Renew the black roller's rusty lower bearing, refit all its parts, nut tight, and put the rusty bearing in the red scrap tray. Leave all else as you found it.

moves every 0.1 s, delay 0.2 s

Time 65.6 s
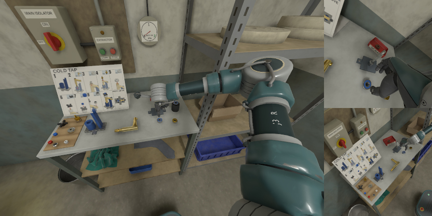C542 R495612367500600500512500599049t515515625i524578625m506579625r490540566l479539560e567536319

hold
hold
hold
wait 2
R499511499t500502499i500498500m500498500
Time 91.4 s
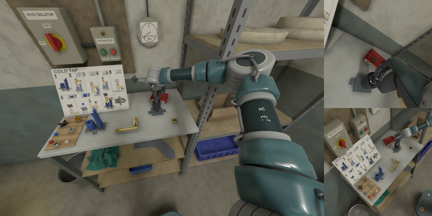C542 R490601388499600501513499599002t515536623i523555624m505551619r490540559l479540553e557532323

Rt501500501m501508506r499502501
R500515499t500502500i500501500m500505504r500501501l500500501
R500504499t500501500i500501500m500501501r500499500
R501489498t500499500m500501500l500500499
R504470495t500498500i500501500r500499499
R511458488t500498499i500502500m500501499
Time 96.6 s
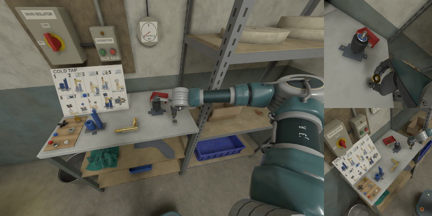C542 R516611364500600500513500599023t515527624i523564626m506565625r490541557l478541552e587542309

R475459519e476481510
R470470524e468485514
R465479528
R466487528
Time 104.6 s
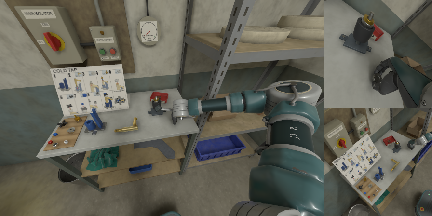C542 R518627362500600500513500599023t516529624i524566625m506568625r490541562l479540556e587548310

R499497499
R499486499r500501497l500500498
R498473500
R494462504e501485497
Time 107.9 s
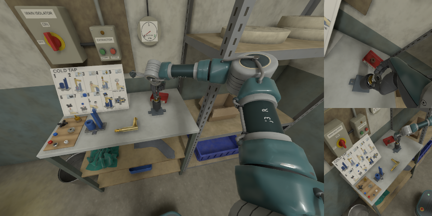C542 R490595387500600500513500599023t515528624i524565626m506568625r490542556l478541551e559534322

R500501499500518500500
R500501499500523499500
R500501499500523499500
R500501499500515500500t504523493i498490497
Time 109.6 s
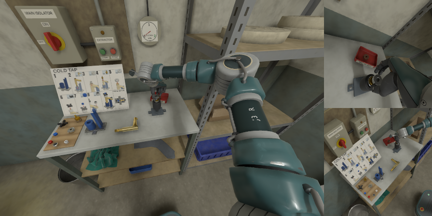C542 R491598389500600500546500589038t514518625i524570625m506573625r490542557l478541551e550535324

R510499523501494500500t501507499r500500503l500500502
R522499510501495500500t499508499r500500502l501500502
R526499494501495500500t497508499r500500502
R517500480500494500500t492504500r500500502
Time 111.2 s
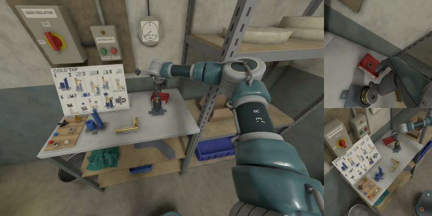C542 R495598397500600500516500599032t524528624i524574625m506575625r490540566l478539560e556537323

R477501480500493500500t495487502
R471501495500493500500t499487501
R472501507500494500500t506490501
R483500519500495500500t511499501
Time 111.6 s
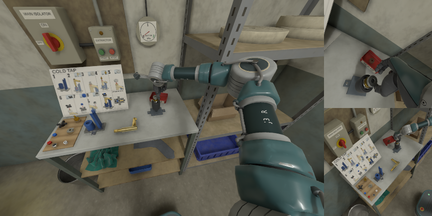C542 R491599390500600500508500600038t505521623i524574625m506575625r490540566l478539560e560536322

R498499525500495500500t511508501
R515499518500494501500t506511500
R526499505501494501500t501511500
R523499488501494500500t497506500
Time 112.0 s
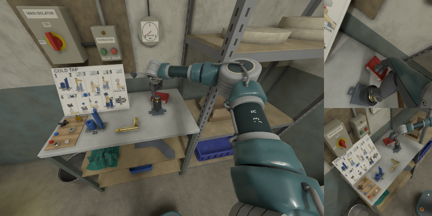C542 R488599398501600499500501600046t517513625i524574625m506575625r490540566l478539560e554538324

R514500476500494499500t491499500
R497501472500494500500t491491501
R482501477500494500500t496487502
R474500489500494500500t500489501
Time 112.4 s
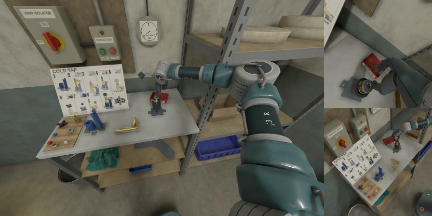C542 R494599393500600500492500600030t515529623i524574625m506575625r490540566l478539560e563538321

R472500500500494500500t505493501
R476500514500494500500t507500500
R485500523500494500500t507506500
R508500525500494501500t504509500
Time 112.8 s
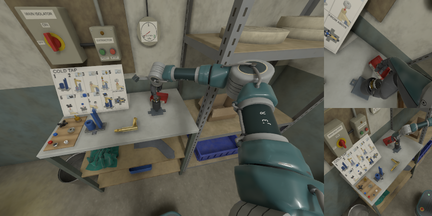C542 R486599391500600500484500599050t511510625i524574625m506575625r490540566l478539560e560539323

R529499518500494501500t502507500e516503496
R532498495501495500500t498505500e529500491
R521500473501495500500t493500500e532499489
R500500467500494500500t495496500e519500493
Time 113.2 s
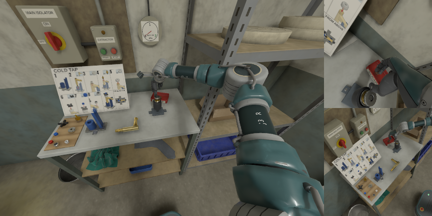C542 R491599400500600500476500597037t521522624i524574625m506575625r490540566l478539560e559540323

R483499474500494500500t498493501e502499499
R474499487500494500500t500495500e489499504
R473500498500494500500t504498500
R475500510500494500500t507503500
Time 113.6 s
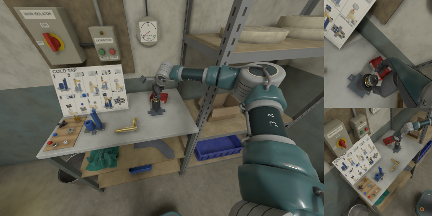C542 R490599390500600500468500595042t509518624i524574625m506575625r490540566l478539560e566540321

R481500520500494501500t506508500
R502500527500494501500t503511500
R524500523500495500500t501507500
R532498501501495500500t498503500
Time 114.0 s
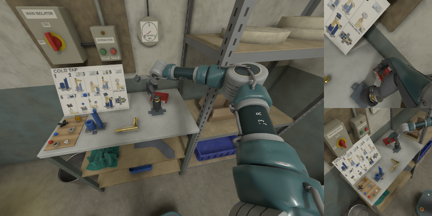C542 R482599395500600500460500592042t517517624i524574625m506575625r490540566l478539560e559541323

R524499476501494500500t496499500
R505498468500494500500t497496500
R488499473500494500500t499494500
R477499484500494500500t501495500
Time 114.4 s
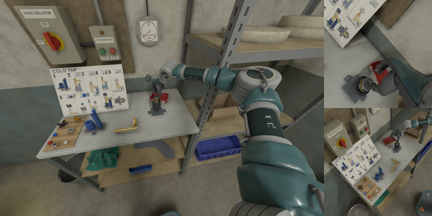C542 R492599393500600500453500588035t514524624i524574625m506575625r490540566l478539560e566543321

R473500493500494500500t504498500
R472499505500495500500t506502500
R476499516500495501500t505507500
R496499527500495501500t502510500
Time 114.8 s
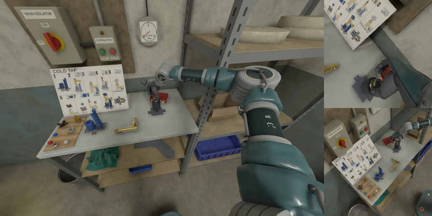C542 R484600389500600500445500584048t513511624i524574625m506575625r490540566l478539560e566542321

R518500528500494500500t500507500
R530499507501494500500t497502500
R528499482500494500500e530498489
R512498470500495500500t498496500e525496490
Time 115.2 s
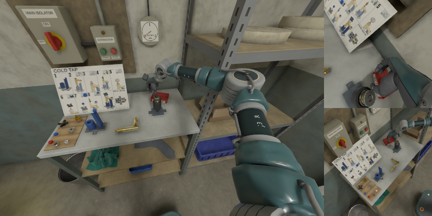C542 R486599399500600500439500579038t518522624i524574625m506575625r490540566l478539560e560545324

R496498471500495500500t500495501
R493498479t502496501
R500497486
R504498492500500500500t502501500
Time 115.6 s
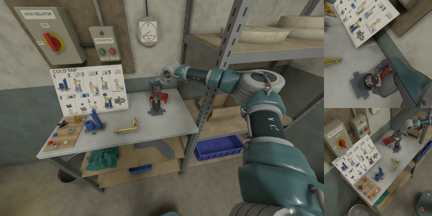C542 R489599389500600500433500574041t513518624i524574625m506575625r490540566l478539560e569545320

hold
Rt500502500
hold
hold
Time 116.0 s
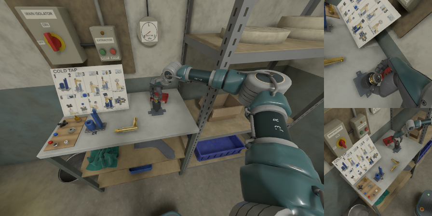C542 R490599386500600500433500574041t515518625i524574625m506575625r490540566l478539560e572544319

R498500500500504500500
R498501502500508500500
R497501502500511500500
R495501502501510500500
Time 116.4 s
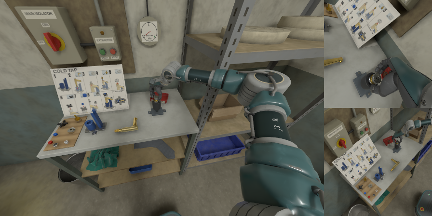C542 R490599387500600500436500577040t515519625i524574625m506575625r490540566l478539560e572544319

R487500501
R479500502500499499500
R474499508500496500500t501503499
R476499516500495500500
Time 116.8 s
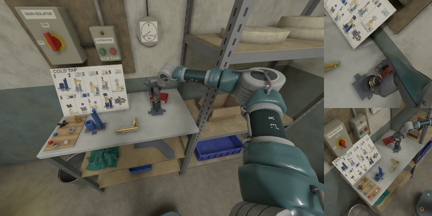C542 R487600388500600500444500583044t515516625i524574625m506575625r490540566l478539560e569543320

R496498527500495500500t499508499
R518499528500495500500
R530499508501496500500t498501500
R528499483501496500500t498498500
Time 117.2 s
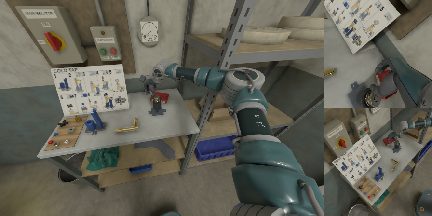C542 R482599396500600499439501579038t517521624i524574625m506575625r490540566l478539560e560545324

R512498471501495500500e525496490
R497499471500496500500t501495501
R494498479500497500500
R500497486500499500500t504499500
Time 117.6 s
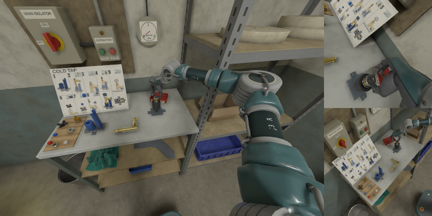C542 R490599391500600500434500575039t512520624i524574625m506575625r490540566l478539560e568546321

R504497493
Rt501501500
Rt500501500
hold
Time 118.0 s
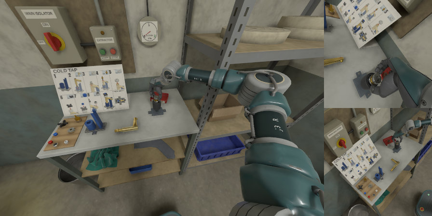C542 R490599386500600500433500574041t516518624i524574625m506575625r490540566l478539560e572544319

Rt499503500i500497500m500497500
Rt499505500i500495500m500495500
R501499499t500505500i500495500m500495500
Rt500505500i500495500m500495500
Rt500504500i500495500m500495500
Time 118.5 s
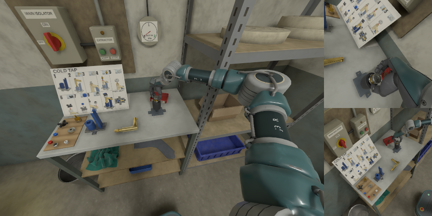C542 R490599386500600500433500574034t515522624i524570625m506571625r490540566l478539560e572544319

Rt500504500i500499500m500495500
R499500498t500505500m500500499
Rt501513497i499492498m500494498r500500499l501500499
R500500498500501500500t502523492i498486496m499489495r500500497l501500497
R499500499500508500500t502525491i498485496m499487495
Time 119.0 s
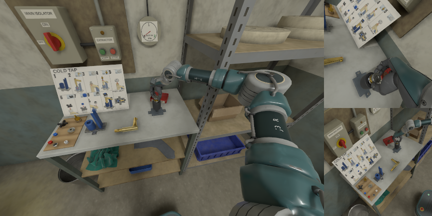C542 R491598387500600500433500574027t515526625i524568626m506567626r490540566l478539560e572544319

R499499499500516500500i498484495m499486495r500500497l501500497
R499499499500519500500t503525491r500500497l501500497
R500499499500520500500t504526490r500500497
R500499499500520499500t505527490r500500497l500500498
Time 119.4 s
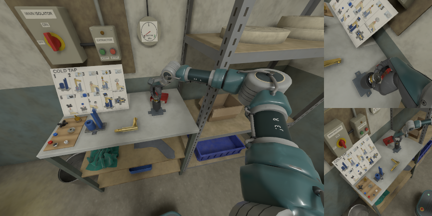C542 R491599387500600500441500581023t514528624i525566625m506566625r490540563l479539557e572543319

R500499499500520499500t505529489i496484495m500486494r500500497l500500498
R500499499500520500500t507532487i496483494m500484493l500501498
R500499499501521500500t508535485i496482494m500483493r500501498
R500499499500521500500t509535485l500501499
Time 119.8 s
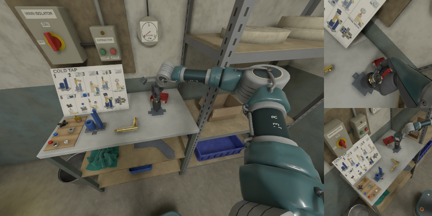C542 R491599386500600500466500594022t512528624i525565625m506566625r490540559l479539554e569541320

R500499499500520499500t510535485r500501499l500501499
R500499499500515499500m499482492r499501499e487494503
R501499499500510500500
R501499499500508500500t513535485r500501499l500501499
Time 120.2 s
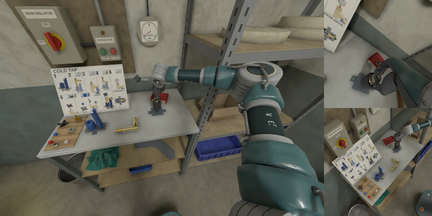C542 R490599386500600500495500600022t510528624i525564625m507566625r490541558l479541552e564539321

R501499499500508500500
R500499499500500500500t515536485r500501499
hold
hold
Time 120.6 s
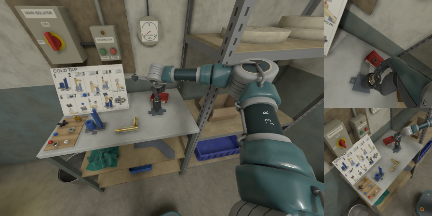C542 R490598386499600500507500600022t509528624i525564625m508566625r490542556l478542551e562537322

Rt514536484i496482493r500501500
hold
Rt515536484
R499499499500502500500
R499499499500505500500
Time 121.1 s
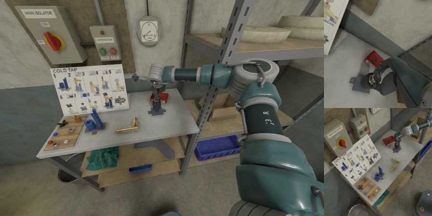C542 R490598387499600500504500600022t511528624i525564625m507566625r490543556l478542551e562538322

R499499499500506500500t515537483
R499499499500506500500
R499499499500505500500
Rt516537483i495481493m498481492
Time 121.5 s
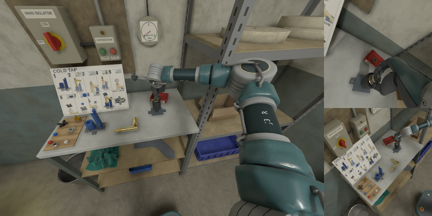C542 R490598387499600500509500600022t512528624i525564625m507566625r490543556l478542551e561537322

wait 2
Rt516536484i497482493m498482492
Rt509518495i498491498m499491497
R500498499t499500500i500501500m501500500
Rt500499500m501501500
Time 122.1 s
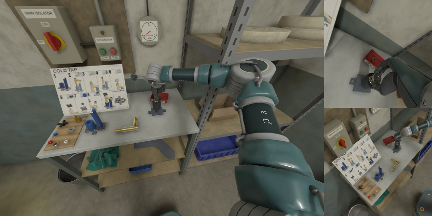C542 R490598387499600500511500599023t512528624i525564625m506566625r490543556l478542551e560537322

Rt500499500i500502500m501501500
Rt501499500i500502500m500502500
Rt501498500i500503500m500503500
Rt502492500i499508500m500508500r500500503l500499501
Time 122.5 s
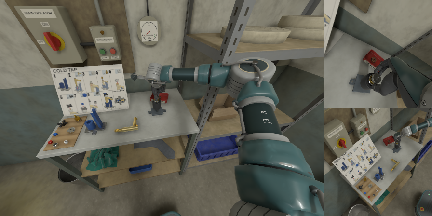C542 R490598387499600500513500599028t511524625i525567626m507568626r490543556l478542551e560537322

Rt503488500i499513500m500513500r500500504l501498505
R499500498t502487500i499514500m500514500r500499504l500499504
Rm499508500r500496505l500499503
R499500498t501496500r500497504l501498503
Rr500498503l501498503
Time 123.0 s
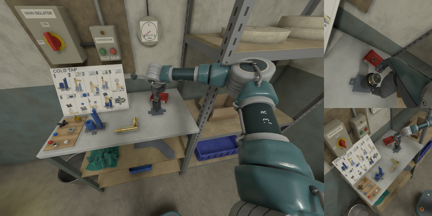C542 R490598387499600500513500599052t514513625i524580626m507581626r490543560l479540554e560537322

Rr500500502
hold
R500492498r500501501l500501501
R500480497501501501500r500501501
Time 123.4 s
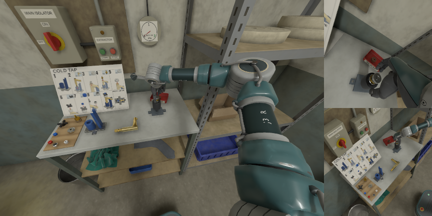C542 R490598386499600500513500599060t515509625i524584626m506584626r490539565l479538558e560537322

R502467493502504504500l500501501
R504460487502507509500l500500501
R507461482503510512500
R508466481503511514500
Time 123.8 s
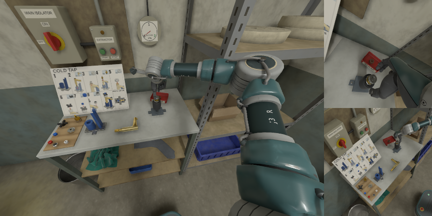C542 R491589385495600502516499599060t515509625i524584626m506584626r490540566l479539559e562534321

R507473482503510513500
R505478484503509512500
R504482486503508510500
R503487489502506507500
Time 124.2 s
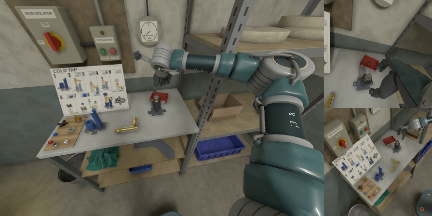C542 R493576378477597509531499595060t515509625i524584626m506584626r490540566l479539559e571531316

R502492493501504504500
R500496496500502502500
hold
hold
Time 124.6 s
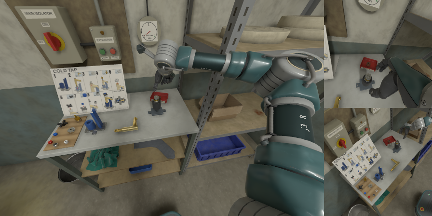C542 R494571375469594514539500592060t515509625i524584626m506584626r490540566l479539559e576531313

hold
hold
hold
hold
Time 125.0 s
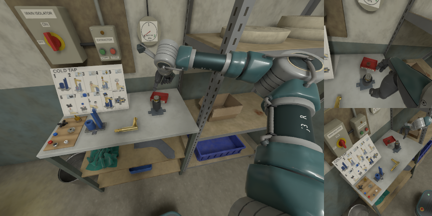C542 R494571374468594513539500592060t515509625i524584626m506584626r490540566l479539559e576531313

hold
hold
hold
hold
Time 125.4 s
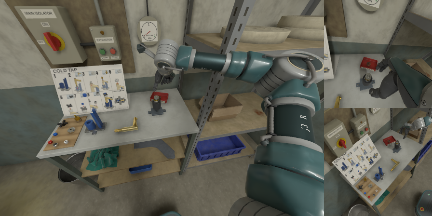C542 R494571374468594513539500592060t515509625i524584626m506584626r490540566l479539559e576531313

done
